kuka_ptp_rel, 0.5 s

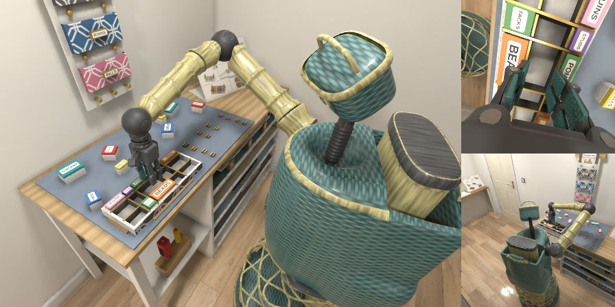R joints 122 26 69 111 116 76 1, 625 28 97, -1 0 -100, 97 -25 -1, 40. Torso joints 437. Base. Camera 195 574 768, 18 -73 -66, -96 -27 3

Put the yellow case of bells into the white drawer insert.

PTP_REL {A1 -3.77, A2 -0.15, A3 -1.43, A4 -14.53, A5 -1.28, A6 3.42, A7 -15.67}
